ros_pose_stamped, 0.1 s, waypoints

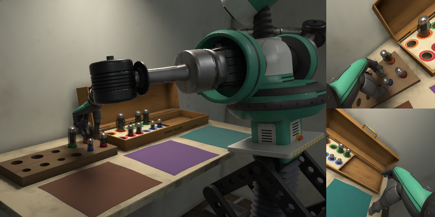R 459 -305 1039, 0 0 -100, 100 0 0, 96, tips 15 -12 123, 21 106 124, 4 106 125, -13 107 122, -28 104 102. L 528 306 875, 0 1 -100, -100 -5 0, 39, tips 15 -20 125, 24 -73 125, 6 -74 125, -10 -40 66, -22 -39 60. Base. Camera -399 932 1209, 66 -72 -21, -73 -68 2
right_pose: {position: {x: 0.4591, y: -0.3051, z: 1.0392}, orientation: {x: -0.707, y: -0.707, z: 0.000, w: 0.000}}
right_gripper: {position: 0.0960}
right_thumb: {thumb_x: 0.0149, thumb_y: -0.0120, thumb_z: 0.1231}
right_index: {index_x: 0.0211, index_y: 0.1056, index_z: 0.1242}
right_middle: {middle_x: 0.0039, middle_y: 0.1063, middle_z: 0.1253}
right_ring: {ring_x: -0.0126, ring_y: 0.1067, ring_z: 0.1216}
right_little: {little_x: -0.0282, little_y: 0.1043, little_z: 0.1022}
left_pose: {position: {x: 0.5284, y: 0.3057, z: 0.8745}, orientation: {x: -0.725, y: 0.688, z: 0.001, w: 0.003}}
left_gripper: {position: 0.0386}
left_thumb: {thumb_x: 0.0148, thumb_y: -0.0199, thumb_z: 0.1248}
left_index: {index_x: 0.0241, index_y: -0.0734, index_z: 0.1249}
left_middle: {middle_x: 0.0062, middle_y: -0.0738, middle_z: 0.1253}
left_ring: {ring_x: -0.0100, ring_y: -0.0402, ring_z: 0.0658}
left_little: {little_x: -0.0217, little_y: -0.0389, little_z: 0.0598}
base: {forward: 0.0000, left: 0.0000, turn_left: 0.000}

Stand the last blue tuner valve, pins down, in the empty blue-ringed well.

right_pose: {position: {x: 0.4589, y: -0.3050, z: 1.0397}, orientation: {x: -0.707, y: -0.707, z: 0.000, w: 0.000}}
left_pose: {position: {x: 0.5276, y: 0.3055, z: 0.8539}, orientation: {x: -0.725, y: 0.689, z: 0.004, w: 0.004}}
left_gripper: {position: 0.0389}
left_thumb: {thumb_x: 0.0147, thumb_y: -0.0201, thumb_z: 0.1248}
left_ring: {ring_x: -0.0100, ring_y: -0.0404, ring_z: 0.0651}
left_little: {little_x: -0.0215, little_y: -0.0395, little_z: 0.0583}
base: {forward: -0.0001, left: 0.0001, turn_left: 0.000}
